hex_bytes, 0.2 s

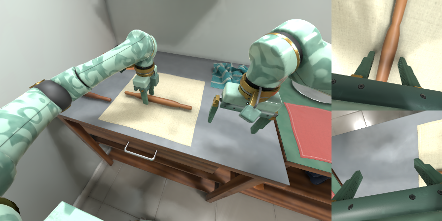R 192 314 215, 0 100 0, -95 0 31, 110. L -72 385 399, 0 100 0, 32 0 95, 50. Base. Head 18 50. Camera 1188, 0 77 64, 100 0 0

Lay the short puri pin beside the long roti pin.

8008008008008008000008168007488008008008B1800800800800800
